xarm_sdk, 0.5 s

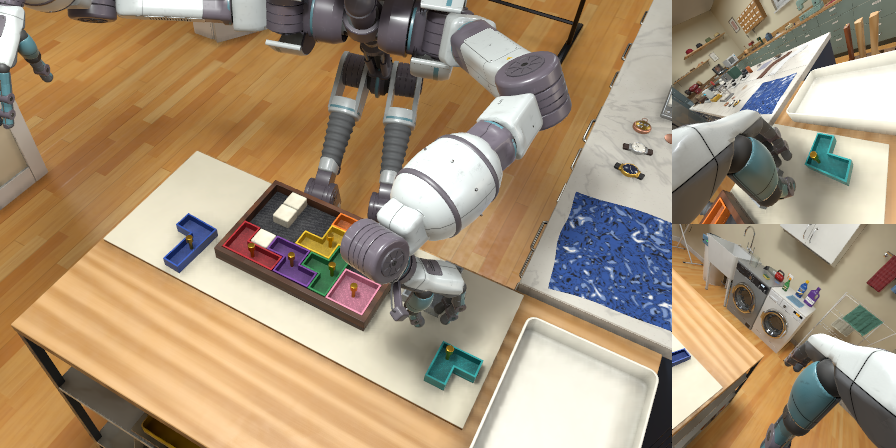R 714 -529 316, 0 0 -100, 100 0 0, 119, tips 21 -14 152, 30 130 154, 6 130 155. L 841 315 98, -1 1 -100, 59 -81 -2, 27, tips 22 -34 153, 34 -82 155, 9 -82 155. Base. Camera 1501 300 1092, -63 -16 -76, -27 96 2
right.set_servo_cartesian([714.4, -529.0, 316.2, 180.0, 0.1, 89.9])
right.set_gripper_position(850)
right.move_thumb(21.3, -13.6, 151.9)
right.move_index(29.9, 129.6, 153.6)
right.move_middle(5.7, 130.3, 154.5)
left.set_servo_cartesian([840.6, 315.2, 97.7, -179.0, 0.2, 36.2])
left.set_gripper_position(193)
left.move_thumb(21.6, -34.4, 152.8)
left.move_index(33.9, -82.0, 155.0)
left.move_middle(9.2, -81.6, 154.7)
base.move(0.0, 0.0, 0.0)

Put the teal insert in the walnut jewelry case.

right.set_servo_cartesian([714.4, -529.3, 316.2, 180.0, 0.0, 89.9])
right.move_thumb(21.2, -13.5, 151.9)
right.move_index(30.0, 129.5, 153.6)
left.set_servo_cartesian([872.7, 360.7, 86.6, -180.0, 0.1, 64.3])
left.set_gripper_position(196)
left.move_thumb(21.7, -34.3, 152.8)
left.move_index(34.0, -82.3, 155.1)
